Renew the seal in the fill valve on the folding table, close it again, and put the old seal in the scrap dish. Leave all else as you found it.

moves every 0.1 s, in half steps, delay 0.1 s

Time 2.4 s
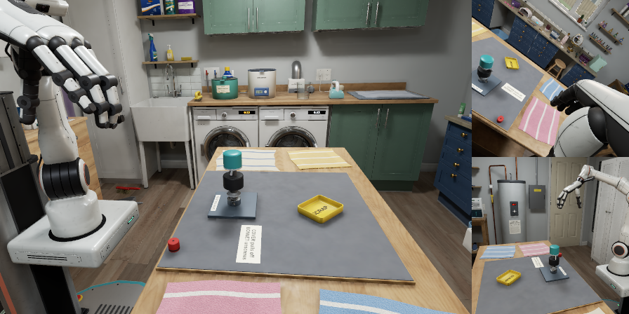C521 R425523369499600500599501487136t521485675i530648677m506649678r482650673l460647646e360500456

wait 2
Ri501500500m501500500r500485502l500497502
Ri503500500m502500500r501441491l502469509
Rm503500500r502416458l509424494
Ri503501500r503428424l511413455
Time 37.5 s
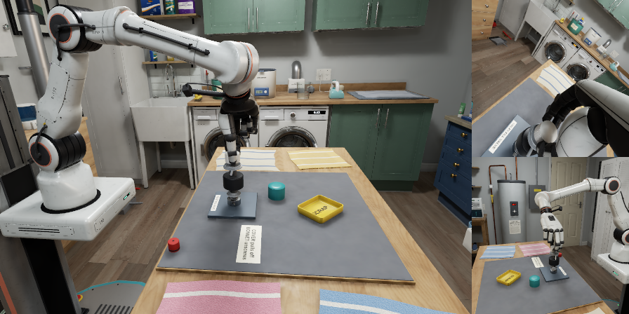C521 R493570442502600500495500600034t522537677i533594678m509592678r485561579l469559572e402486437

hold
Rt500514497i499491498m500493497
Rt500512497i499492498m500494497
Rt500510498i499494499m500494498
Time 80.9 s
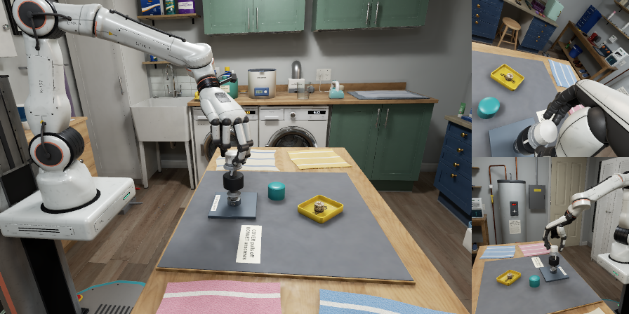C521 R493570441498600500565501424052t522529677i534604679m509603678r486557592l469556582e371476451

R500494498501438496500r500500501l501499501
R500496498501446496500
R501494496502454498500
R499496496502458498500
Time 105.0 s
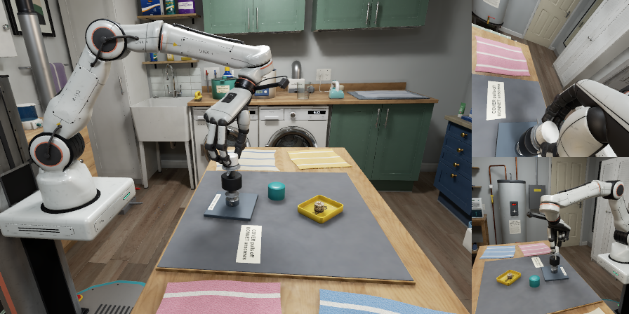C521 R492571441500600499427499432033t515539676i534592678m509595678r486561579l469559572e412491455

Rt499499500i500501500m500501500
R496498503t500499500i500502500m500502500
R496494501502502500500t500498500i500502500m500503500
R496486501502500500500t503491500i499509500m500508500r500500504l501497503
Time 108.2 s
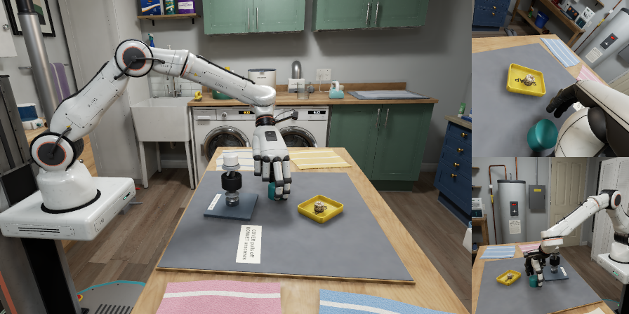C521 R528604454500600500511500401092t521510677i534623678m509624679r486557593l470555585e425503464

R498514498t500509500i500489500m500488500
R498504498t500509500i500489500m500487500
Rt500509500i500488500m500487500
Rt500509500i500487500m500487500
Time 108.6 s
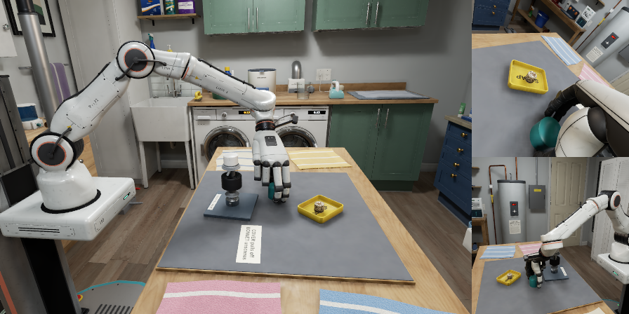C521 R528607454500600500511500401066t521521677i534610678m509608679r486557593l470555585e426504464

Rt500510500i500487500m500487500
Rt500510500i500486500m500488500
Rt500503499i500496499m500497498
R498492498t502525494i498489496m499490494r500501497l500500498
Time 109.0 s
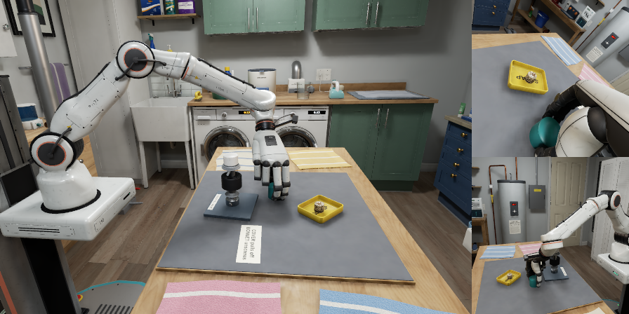C521 R528606454500600500511500401048t521527678i534597679m509595680r486557593l470555585e426504464

R498480498502498500500t504545486i497481493m499482491r500500496l501500496
R498456498502494500500t506554481i497475492m499477490r500500496
R498426498500492500500t506551482i497474492r500500496l501501496
R496404499500490500500t506552481i496472491m499474490r500500496l501501496
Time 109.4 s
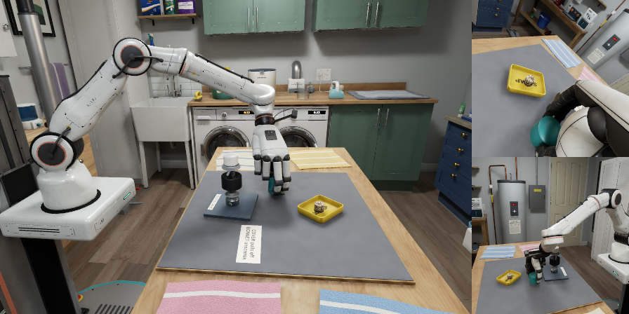C521 R528600454500600500514500401044t521530676i534597678m509595677r486557589l470556581e424502463

R489394496500488500500r500501496
R478398490500486500500r500501496l500501497
R462404483500486500500r500501496l500501497
R447414477500488500500
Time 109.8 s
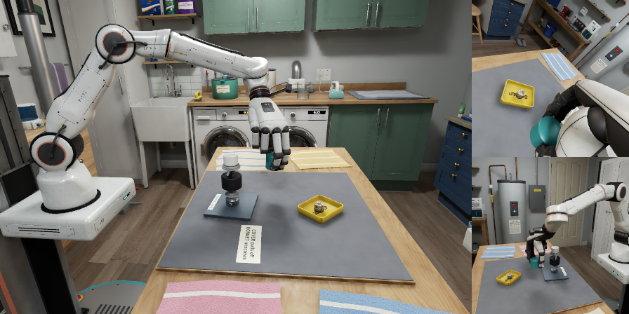C521 R524578453500600500524500403044t521530676i534597678m509595678r486558584l470557576e415494461

R432422474500488500500r499501497l500501497
R423436469500486500500
R415448467500486500500
R410460464500488502500m499475490r500502498l500501499
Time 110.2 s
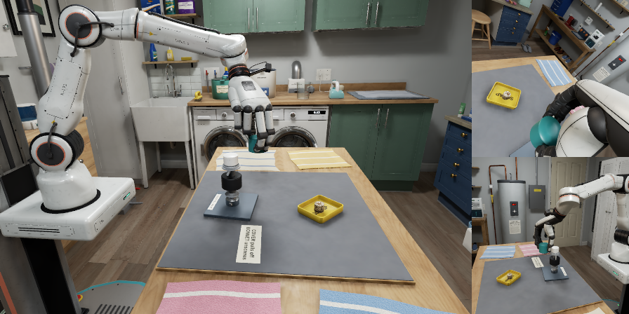C521 R512564448501600500532500405044t521530676i534597678m509595678r486558581l469558574e396482456

R412478465500488502500
R430498472498488502500
R458514483498492502500
R482520493500496502500
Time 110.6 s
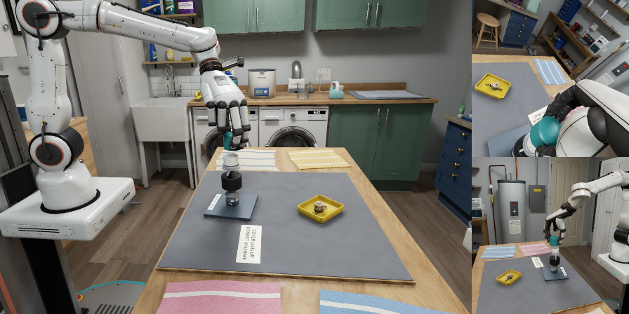C521 R492559441501600500542500409044t521530676i534597678m508595678r486560580l469559573e375476452

R495514497500498502500
hold
hold
hold
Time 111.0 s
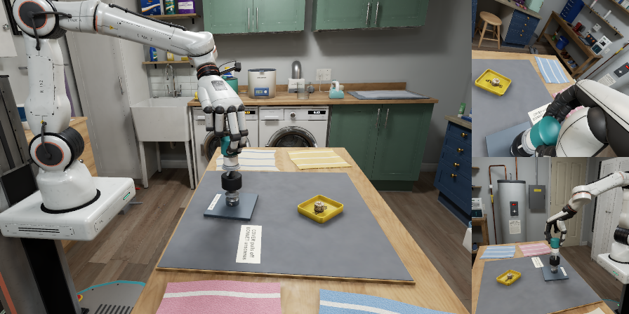C521 R492562440500600500544500410044t521530676i534598678m508595678r486560580l469559573e373476451

hold
R498504498
R498510498
R498516498
R498520500
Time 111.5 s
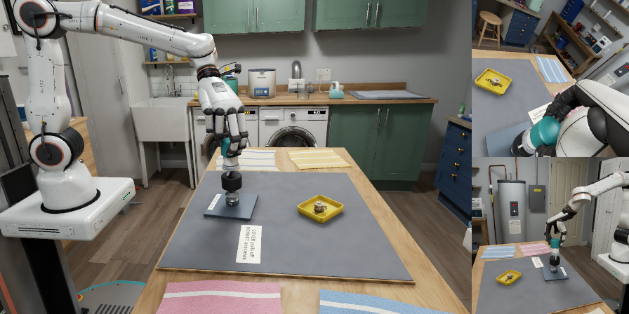C521 R491564440500600500544500410044t521530676i534598678m508595678r486560580l469559573e373476451

R498524500
R498526498
R498522498
R498518498
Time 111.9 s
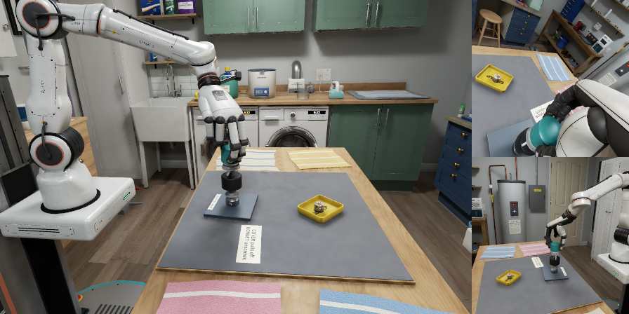C521 R491569440500600500544500410044t521530676i534598678m508595678r486560580l469559573e375476451

R498518498
R498520498
R498520498
R496526499
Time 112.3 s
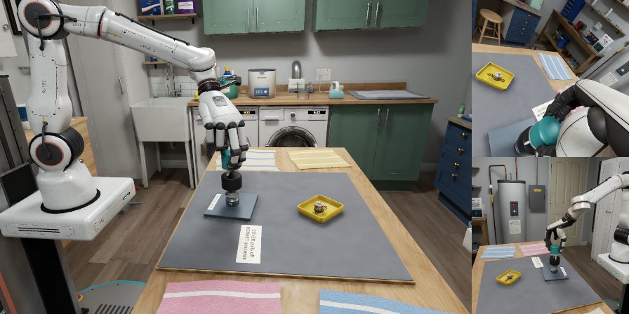C521 R492572440500600500544500410044t521530676i534597678m508595678r486560580l469559573e376476452

R498534498
R498540498
R496542499
hold
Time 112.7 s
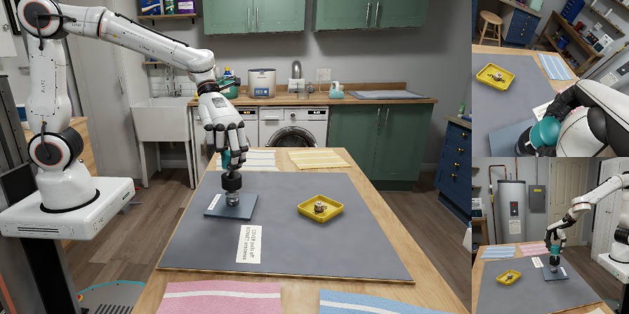C521 R492573440502600500544500410044t520529676i534596677m508594677r486560580l469559573e376476452

R496528501
R496514501
R496502501
R496492501
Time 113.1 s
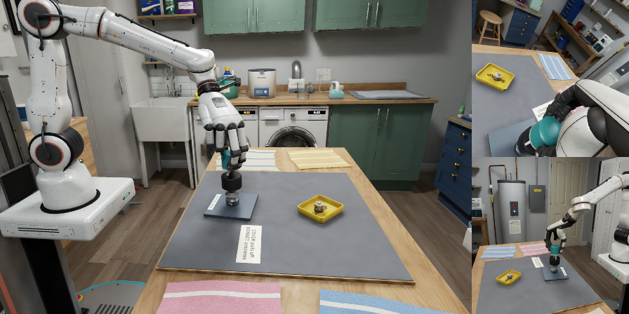C521 R492573440501600500544500410044t520529676i534596677m508594677r486560580l469559573e376477452

R496490501
R498488498
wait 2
R498494498t503528494i498486497m500487496
R498498498t501500500i500499500m500499500
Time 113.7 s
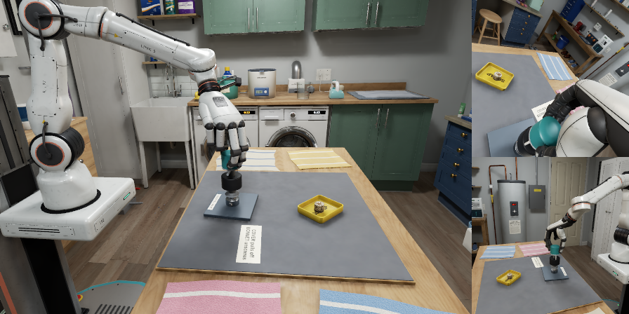C521 R492573440500600499544499410044t520529676i534596678m508594678r486560580l469559573e376477452

Rt500499500i500501500m500501500
Rt500499500i500502500m500502500
R496486501t500499500i500502500m500502500
R496468501500500500500i500502500m500502500
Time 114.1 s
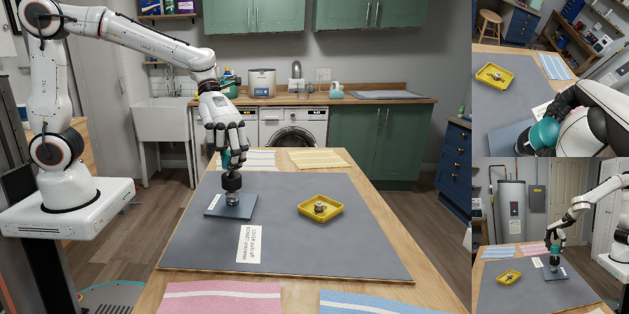C521 R492572440500600500544500410050t520526677i534599678m508596678r486560580l469559573e376476452

R494442499t500496500i500509500m500510500r500500504l501498503
R484424501t501493500i500514500m500515500r500498505l501496505
R464418503t501489500i500517500m501518500r500496507l501497508
R446424506t501487500i500516500m501517500r500498508l500499505
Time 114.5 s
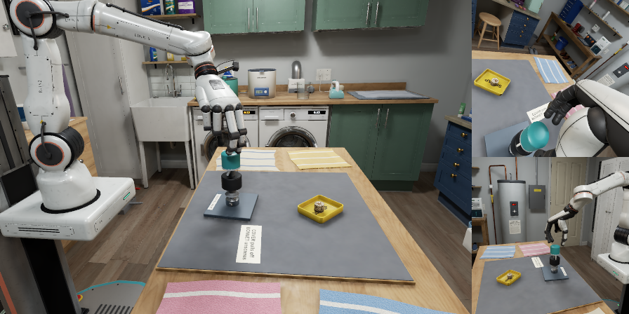C521 R489559440501600500544499410066t521521677i534610678m508608678r486559584l469556576e371476451

R430440509t500491500i500509500l501500503
R427456510r500501505l501500502
R442470507r500500503l501500502
R464484503r500500503l500500503
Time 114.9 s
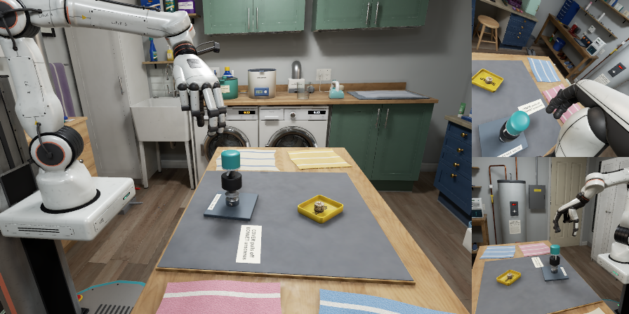C521 R475547442502600500544499410090t521511677i534622678m509622678r486557591l470556581e356476448

R482494501
Rl500500502
hold
hold
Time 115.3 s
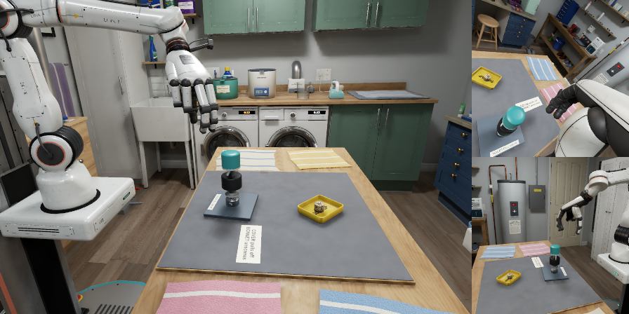C521 R471545443501600500544499410090t521510677i534622678m509622678r486557594l470556584e352476447

hold
hold
R500500498
hold
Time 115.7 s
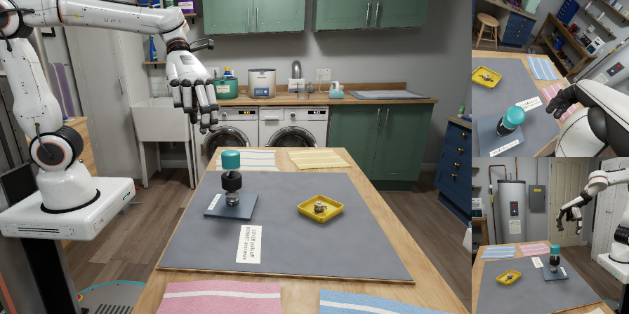C521 R471545442500600500544500410090t521510677i534622678m509622678r486557594l470556584e352476447

hold
R500500500
hold
hold
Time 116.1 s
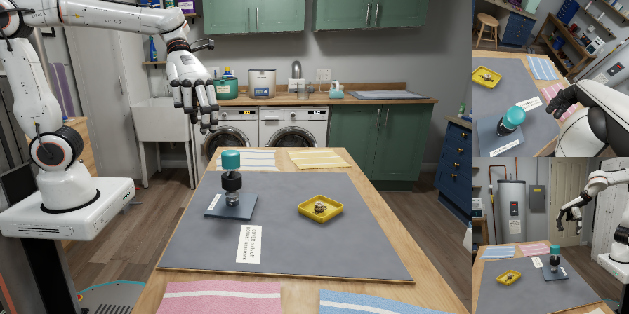C521 R472546442500600500544500410090t521510677i534622678m509622678r486557594l470556584e352476447

done
